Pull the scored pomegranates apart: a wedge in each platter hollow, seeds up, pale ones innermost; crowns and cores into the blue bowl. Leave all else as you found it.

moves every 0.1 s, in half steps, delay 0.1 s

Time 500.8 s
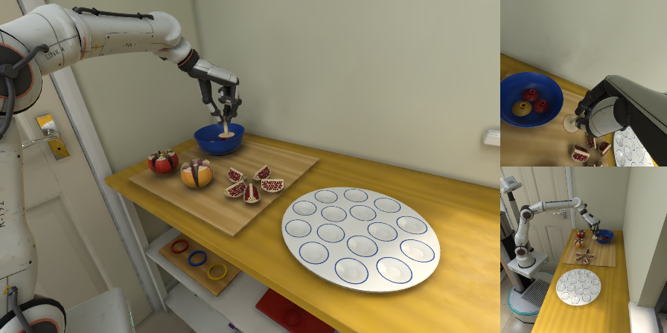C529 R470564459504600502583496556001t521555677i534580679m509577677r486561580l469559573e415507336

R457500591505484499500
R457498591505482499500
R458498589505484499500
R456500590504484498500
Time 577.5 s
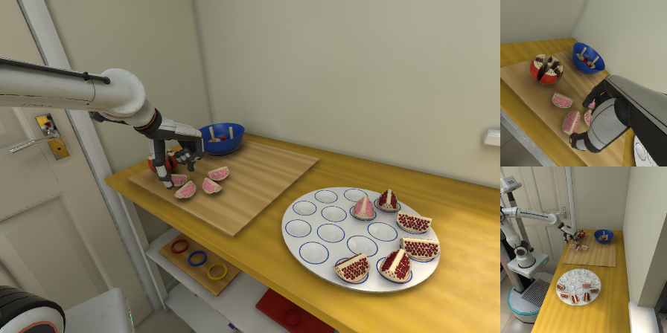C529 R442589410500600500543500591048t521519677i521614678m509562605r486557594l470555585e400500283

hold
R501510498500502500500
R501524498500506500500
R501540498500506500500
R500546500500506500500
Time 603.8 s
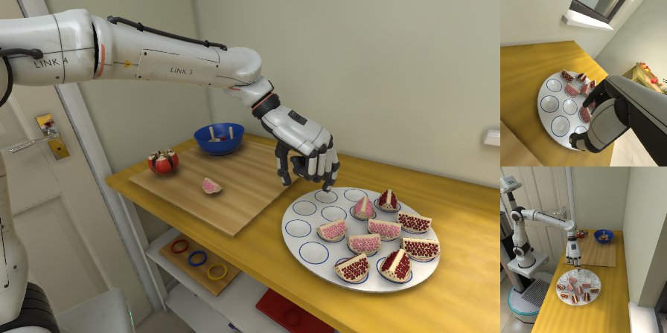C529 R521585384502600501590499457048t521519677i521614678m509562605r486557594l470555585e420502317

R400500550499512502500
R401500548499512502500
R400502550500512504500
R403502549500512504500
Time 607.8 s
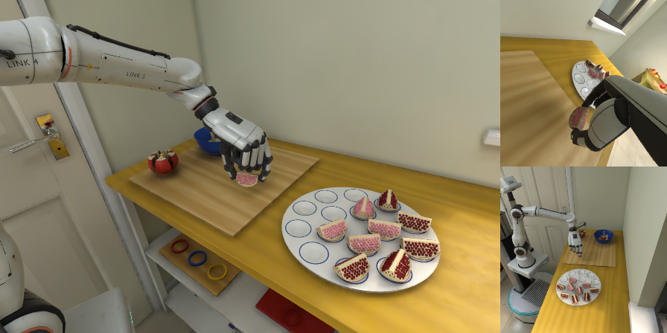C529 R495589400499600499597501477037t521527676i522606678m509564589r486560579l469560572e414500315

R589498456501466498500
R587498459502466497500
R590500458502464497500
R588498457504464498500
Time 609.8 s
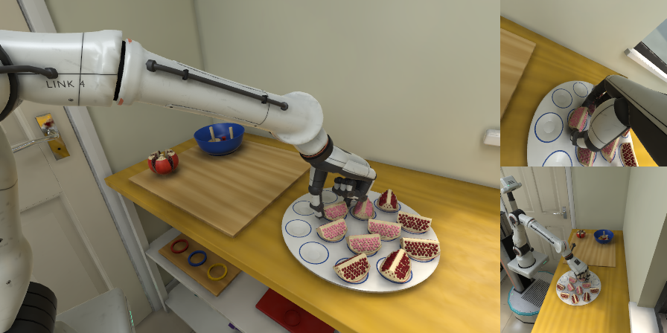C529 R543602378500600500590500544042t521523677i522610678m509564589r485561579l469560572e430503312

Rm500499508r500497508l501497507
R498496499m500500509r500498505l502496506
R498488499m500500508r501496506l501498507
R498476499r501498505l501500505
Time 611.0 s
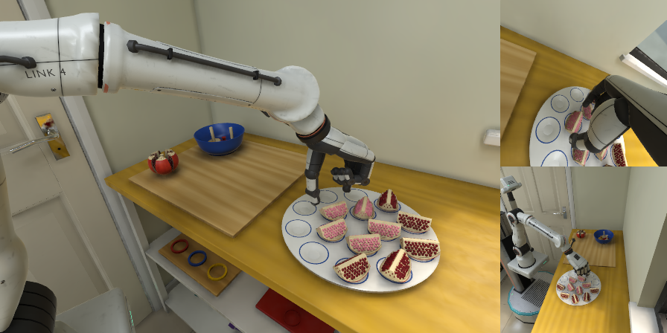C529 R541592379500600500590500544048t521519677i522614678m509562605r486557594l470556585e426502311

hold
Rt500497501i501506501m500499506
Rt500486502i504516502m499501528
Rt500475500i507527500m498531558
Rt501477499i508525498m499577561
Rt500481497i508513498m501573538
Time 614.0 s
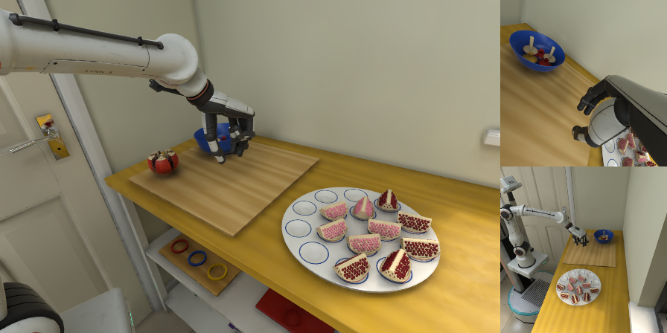C529 R476577415501600499562500578036t521537677i533594678m509594678r486557594l470556585e405498299

R407500550502482504500t500504500i500498500m500499500r500500501l500500499
R405500550501482503500t500503501r500500501l500500501
R405498550502482501500t500503500
R406498551502482501500i500499500m500499500l501500500
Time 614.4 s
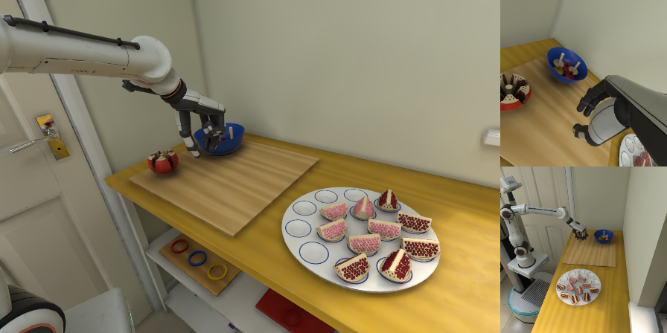C529 R455577427501600499552500586029t521540676i533591678m509591678r486557594l470556584e406498300

R406500551501484503500t500501500i501500500m501500500
R406500551502484504500m500501500
R407500550502482504500i500501500m500501500
R408498548501482503500
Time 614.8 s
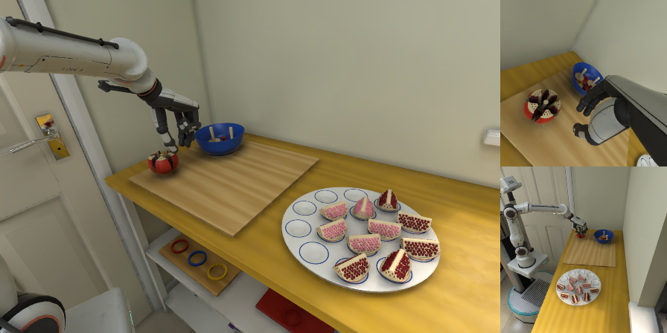C529 R435577438501600499540500591028t521541676i534591678m509591678r486557594l470556584e406499305

R418500544501484503500
R434498537503488502500
R454498526503492502500
R470498515501494503500
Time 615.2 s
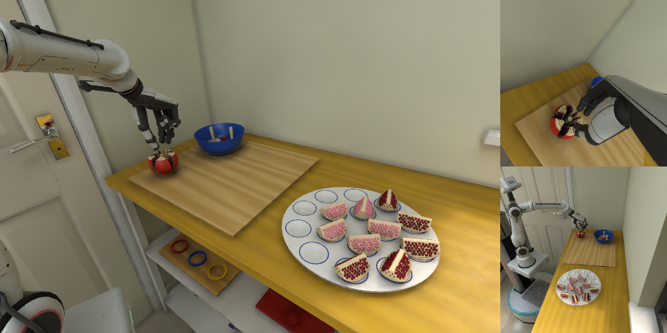C529 R417577448501600499530500596029t521541677i534591678m509592678r486557594l470556584e406500312

R487500506
hold
R501498498
hold
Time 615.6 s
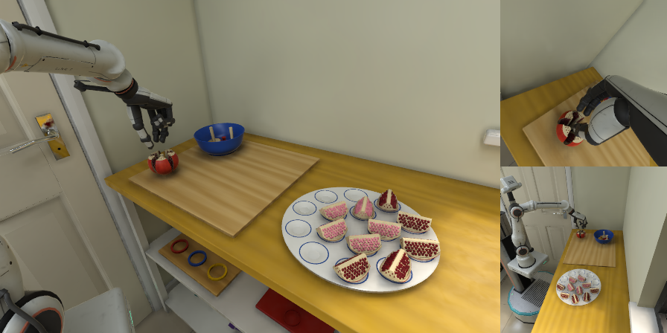C529 R413577450500600499527501596029t521541677i534591678m509592678r486557594l470556584e406500315

hold
hold
hold
R504498498
hold
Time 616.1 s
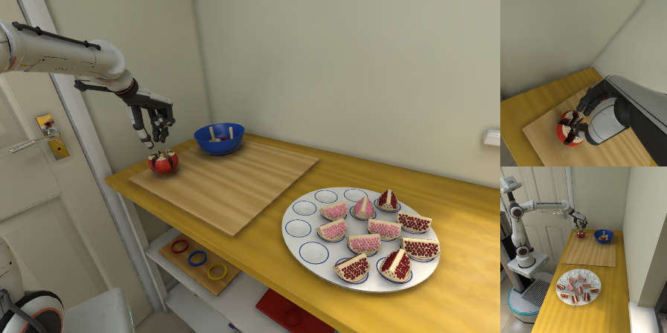C529 R413577450500600500527500596029t521541677i534591678m509592678r486557594l470556584e406500314

hold
hold
R487504506
R471508513
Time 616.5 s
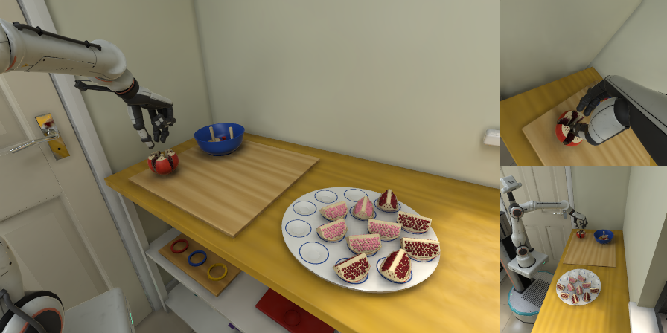C529 R413577450500600500527500596029t521541677i534591678m509592678r486557594l470556584e406500314

R452520522
R440532530
R448552525
R468564514
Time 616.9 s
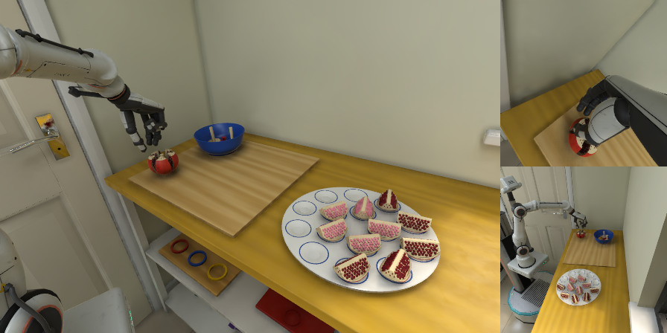C529 R401585457500600499527501596029t521541677i534591678m509592678r486557594l470556584e404502322

R495560501
R512544491
R523524486
R525506485
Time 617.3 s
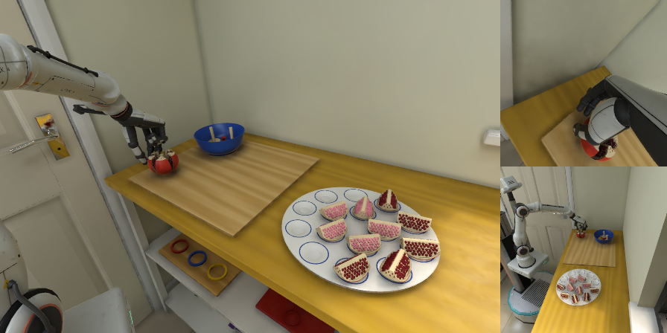C529 R402595456500600499527501596029t521541677i534591678m509592678r486557594l470556584e403502324

R529500482
R537498478m500499500
R544498473
R551498470
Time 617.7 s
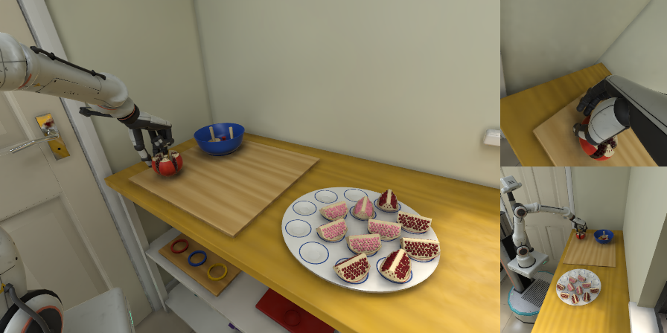C529 R410595452500600500527500596029t522541677i534591678m509592678r486557594l470556584e405501319

R553498469
R553498469
R553498469
R554498467
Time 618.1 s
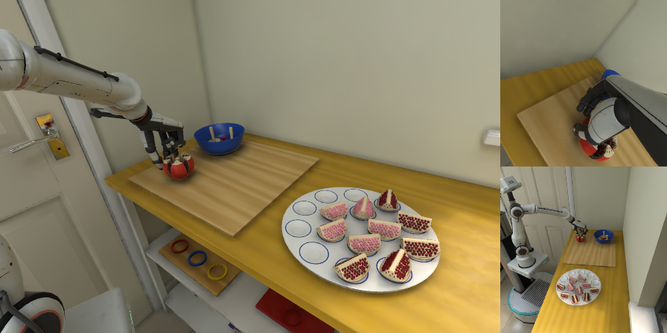C529 R421596445500600500527500596029t522541677i534591678m509592678r486557594l470556584e407500314

R557498467
R554498467
R553498469
R554498467
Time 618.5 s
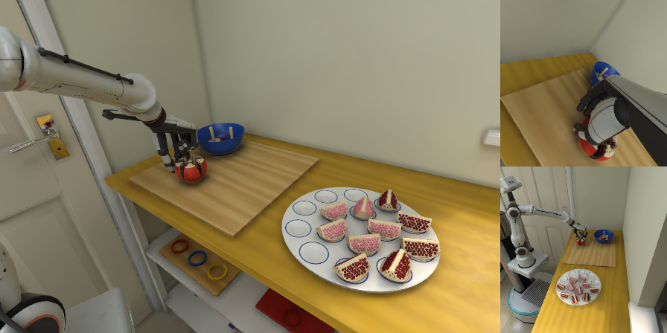C529 R433595438500600500527500596029t522541677i534591678m509592678r486557594l470556584e408499309

R554498467
R554498467
R554498467
R556498468
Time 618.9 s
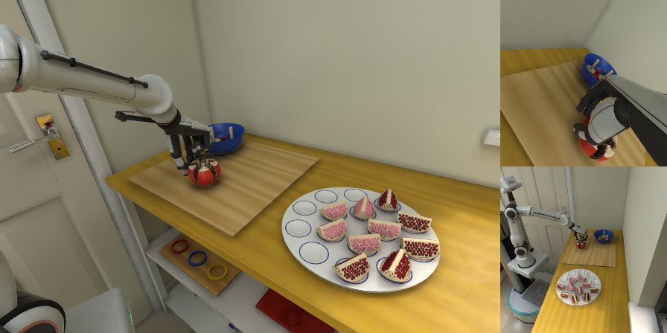C529 R445595432500600500527500596029t522541677i534591678m509592678r486557594l470556584e408499306

R553498469
R553500469
R554498467
R556498466
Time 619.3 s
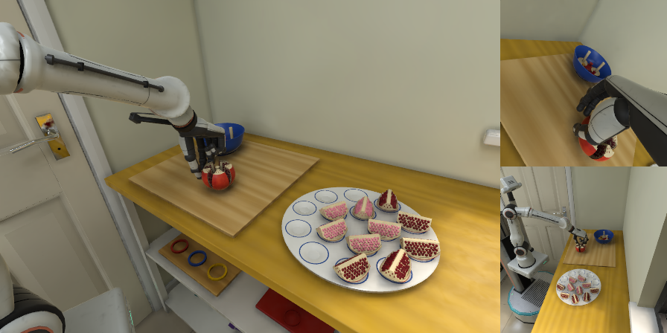C529 R456596426500600500527500596029t522541677i534591678m509591678r486557594l470556584e408499305

R552498468
R548498470
R538498479
R528498484
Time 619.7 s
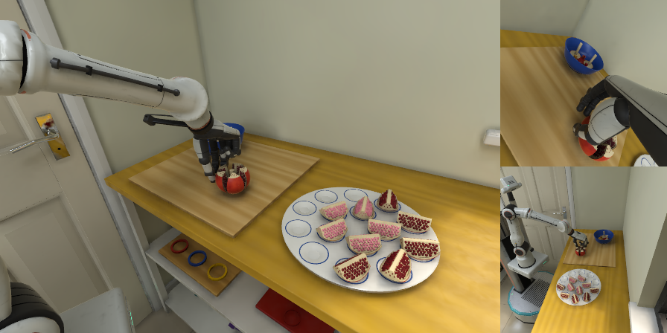C529 R467595419500600500527500596029t522541677i534591678m509591678r486557594l470556584e409499304

R512496491500500500500
R502488497
R495466501
R492444502500498500500t500503500i500497500
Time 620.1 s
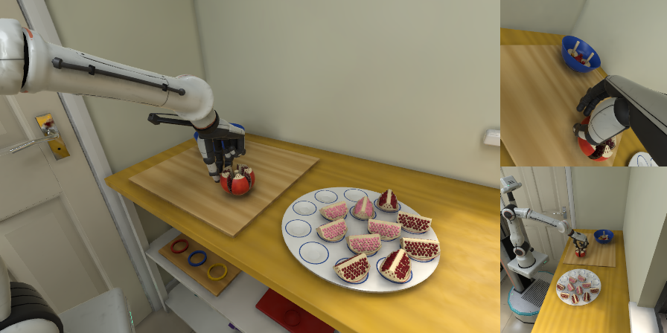C529 R469592419500600500527500596029t522541677i534591678m509591678r486557594l470556584e409499304

R501434498500492500500t500508500i500491500
R513438489500484500500t500501500i500499500m500499500
R526454483500476500500t500504499i500498499m500495499r500500498l500500499
R535472481500468500500t500503500i500495500m500495500r499500500l500500501
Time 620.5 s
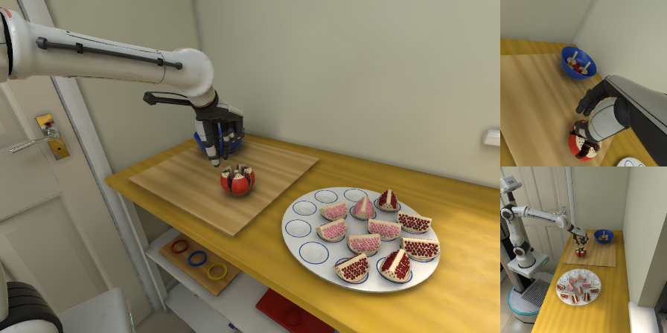C529 R471580417501600500516500599022t522546676i534587678m509590678r486557593l470556584e408499303

R540484480499464502500i500495500m500495500r500500501l500500501
R541484478499464502500t499503500i500495500m500496500r500500501
R539484477501464503500t499504500m500495500
R534486478501468503500t500502500m500499500l500500499
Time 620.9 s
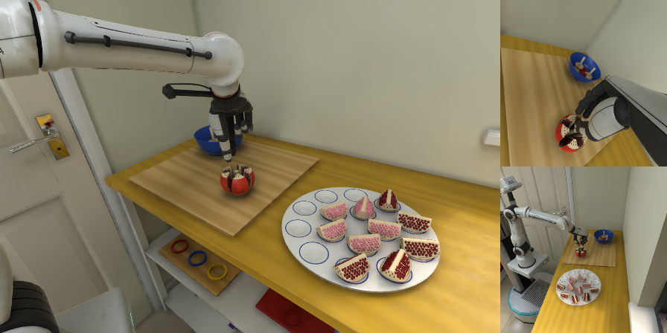C529 R479576413500600500488500599010t521550676i534581678m509583678r486557594l470556585e415500308

R525490485499476502500t501505499i499496499m500498499r500500496l500500497
R518494490500484500500t500503500i500495500m500495500r500500499l501500500
R509498493t500503500m500496500r500500501l501500501
Rt500503500i500496500m500496500
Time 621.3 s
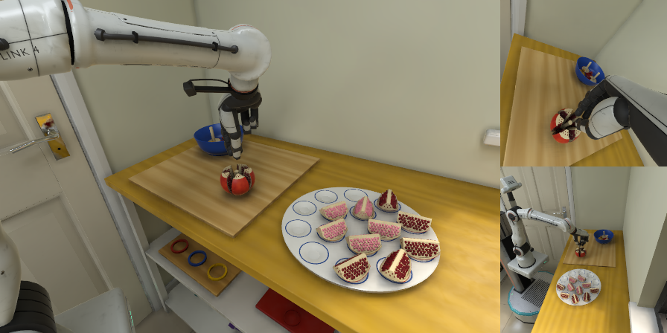C529 R484575411500600501476499597002t522554676i534576678m509579678r486557593l470555584e419501311

Rt500504500i500497500m500495500
hold
Rt500503500m500497500
Rt500503499i499497499r500500499l500500499
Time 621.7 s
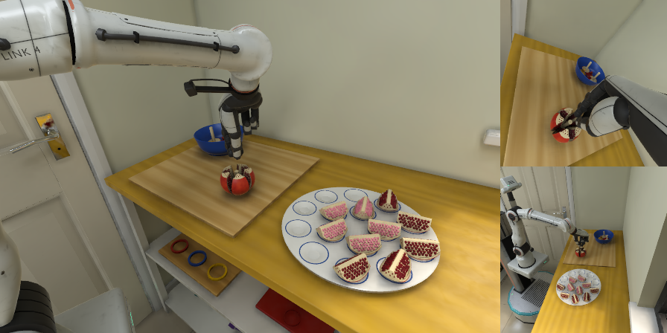C529 R484575411500600501476499597000t522558676i534574678m509574678r486557594l470556584e420501311

Rt500507498i499496499m499497499r500500496l500500496
R498498496r500500496l501500496
Rt500502499i500498499m500499499r500500496l501501496
Rt500502499r500500496l501501496
Rr500501497l500501497
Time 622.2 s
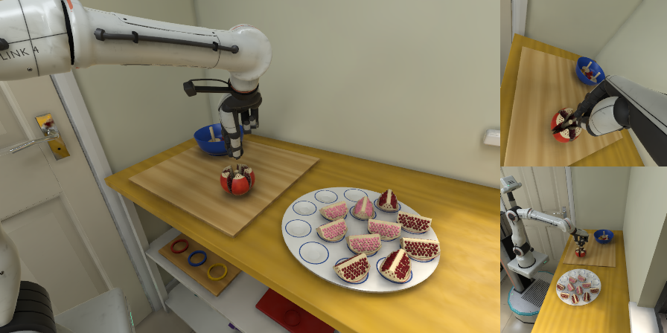C529 R483575410500600501476499597000t521559676i534573678m509573677r486557589l470556580e419501311

Rr500502498
R497508498
R495526497
R493538496r499500500
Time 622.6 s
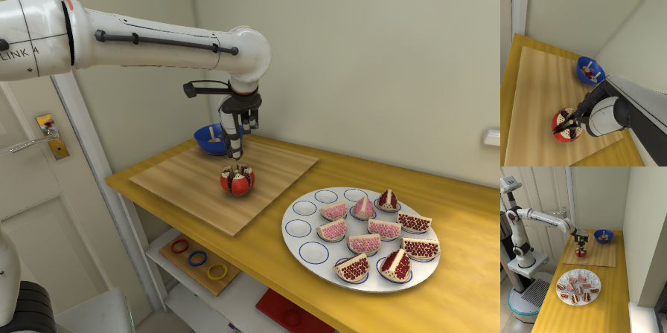C529 R483578410500600500476500597000t521559676i534573678m509574677r486559586l470557577e419501311

R493538496
R495530497
R498520499
R498512499
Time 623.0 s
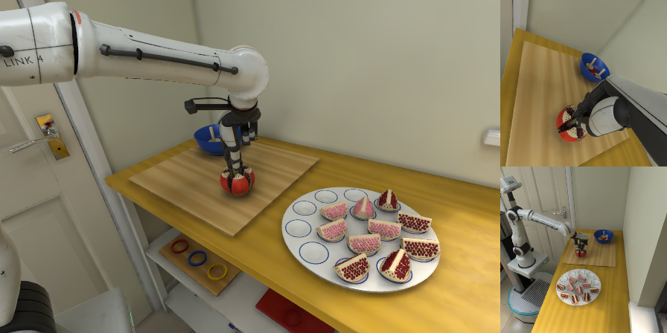C529 R482585410500600500476500597000t521559676i534573678m509574677r486558586l470557577e420501312

R499506497
R499504497t500501500i499500500m499500500l501500501
Rt500496500i500505500m500505500r500500503l500500502
R499502497t500491501i501511502m500510501r500501505
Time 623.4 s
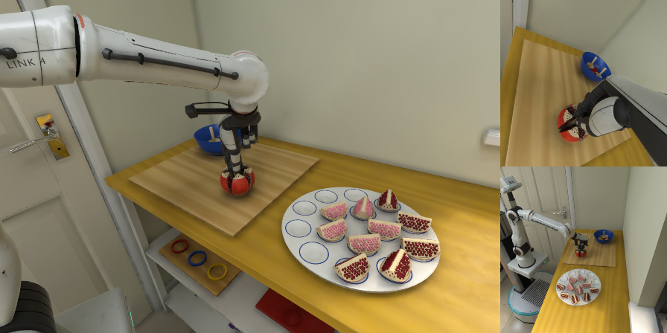C529 R482586410500600501476500597000t521558676i533574678m508575677r486558587l470557578e420501312

R499502497t500489501i500512501m500511501r500501505l500499502
R501504498i500509500r500500503l500500502
R501504498i499503499m500503500r500499502l500500502
R499504497l501500502
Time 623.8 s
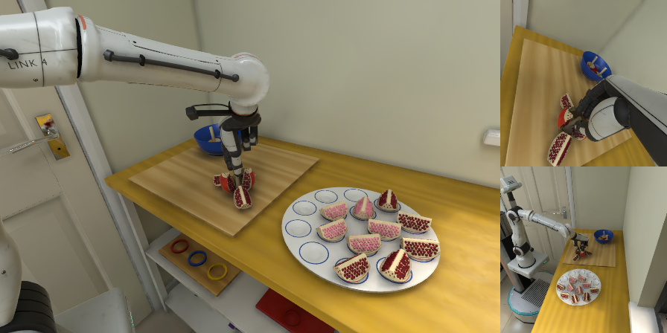C529 R482587410500600500476500597017t521547677i534586678m509585678r486559592l469556581e420501312

R499504497r500499502l501500502
Rl501500502
R498496499
R498484499498502499500t500505500i500495500m500495500l501499502
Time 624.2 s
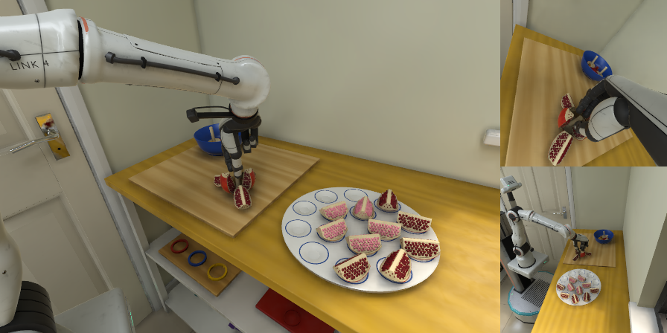C529 R482588410500600500476500597018t521547677i533586678m509586678r486557594l470556583e420501312

R499472497498506499500t500505498i500498499m500498499r500500499l501499500
R499472497500514500500t500503500i500498500m500498500r500499500l500499501
R499482497502524501500t500502500i500499500m500499500
R498492499500532500500t500505499i500497499m500497499r500500498l500500499
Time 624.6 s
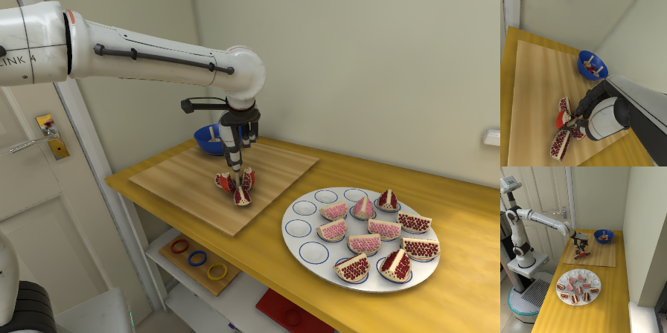C529 R482583410500600500484500599011t521551676i533583678m509583678r486557594l470555584e418500310

R498496499500536500500t500501500i500499500m500499500r500501500l501500500
R498498499501538498500t500503499i500499500m500499500r500501499l501501499
R499498497499538497500t500498501r500500501l500500501
R499498497499538497500t500501500
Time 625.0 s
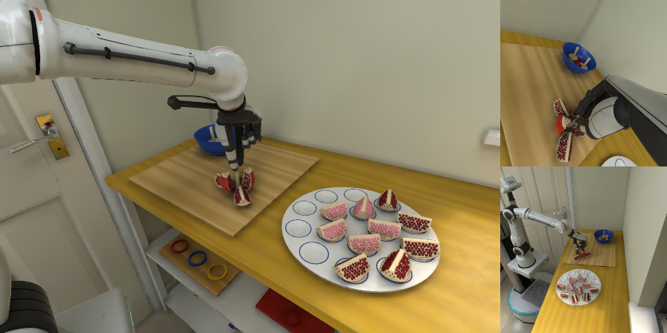C529 R482583410499600500515500599005t521554676i533581678m509581678r486557593l470556584e411499305

R498498499501538498500t500498500l500500501
R498498499501538498500t500499500
R498498499501538498500
R499498497499538497500t500504500i500496500m500496500
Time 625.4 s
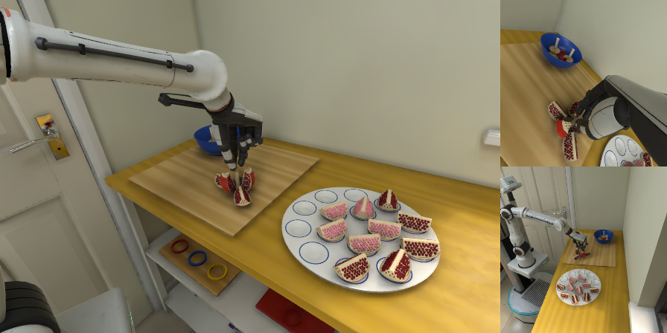C529 R482583410499600500543500590007t521553676i533581678m509581678r486557594l470556585e407499301

R499498497498538499500
R498498499498538499500t500504500i500496500m500496500
R500498500499538497500t500503500i500496500m500496500
R500498500499538497500t500499500i500501500m501500500
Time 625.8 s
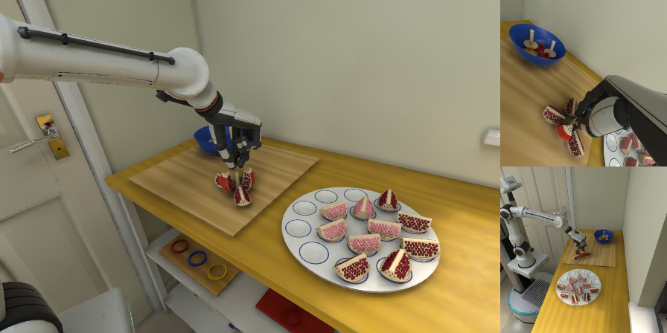C529 R482583410500600500567500574000t521557676i533576678m509576678r486557594l470556585e405498299

R499498497500540500500t500504499i500498499m500498499r500500498l501500498
R499498497500534500500t500507498i500497499m500497499r500500496l501501496
R500500500498526499500r500500496
R500504500498516499500t500502500i500499500m500499500r500500496l501501496
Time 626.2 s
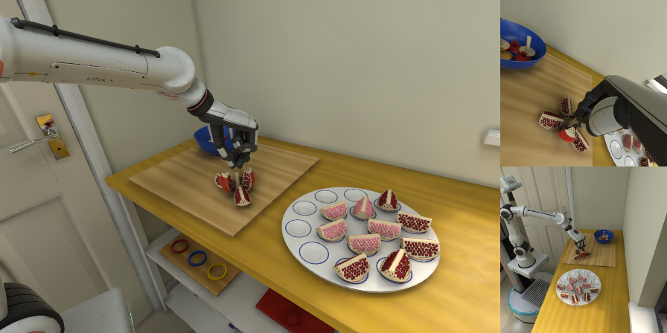C529 R482583410500600501584500555000t521560676i534574677m509574677r486557590l470556581e406498300

R499512497t500501500r500500496l500501497
R499516497r500501496l500500497
R501512498t500502499l500500498
R499506497t500501500m500500499r500501499
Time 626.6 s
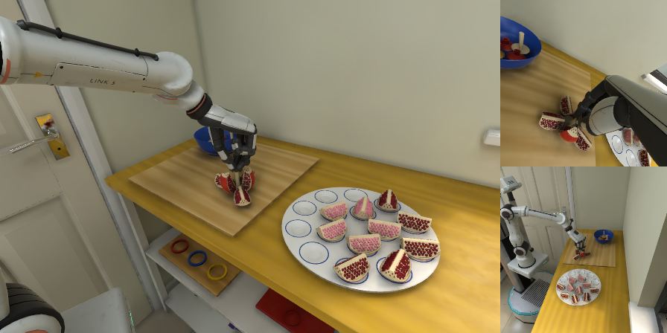C529 R482585411500600500585500553000t521559676i534574678m509574678r486558586l470557578e406498301

R499502497t500496500i500504500m500505500r500500503l500500502
R499502497t500490500i501510501m500510500l500499506
R501502498t500489501i500510501m500510501
R501504498t500491501m500507501r499500503l501499504
